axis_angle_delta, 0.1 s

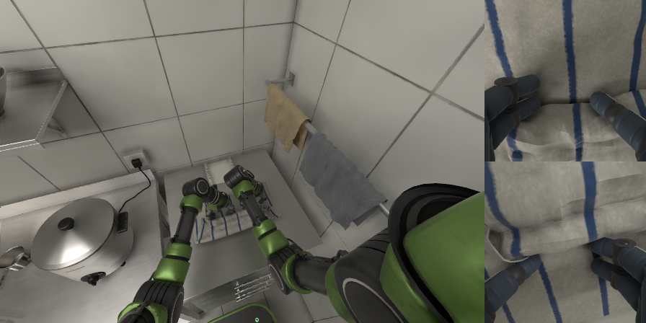R 530 -231 294, 0 0 -100, 18 98 0, 45, tips 0 -32 146, 12 31 146, -12 31 147. L 530 -77 294, 0 0 -100, -17 -99 0, 45, tips 0 32 145, 12 -31 146, -12 -31 147. Base. Head -20 48. Camera 108 -28 1115, 63 -23 -75, -34 -94 0

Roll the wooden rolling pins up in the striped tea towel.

right position: -1.0 0.0 0.0; rotation: -0.14 0.99 0.03 0.1; gripper: 4.5; thumb: 0.0 0.1 0.0; index: 0.0 0.0 0.0; middle: 0.0 0.0 0.0
left position: -1.0 0.0 0.0; gripper: 4.5; thumb: 0.0 0.0 0.0; index: 0.0 0.0 0.0; middle: 0.0 0.1 0.0
base: 0.0 0.0 0.0
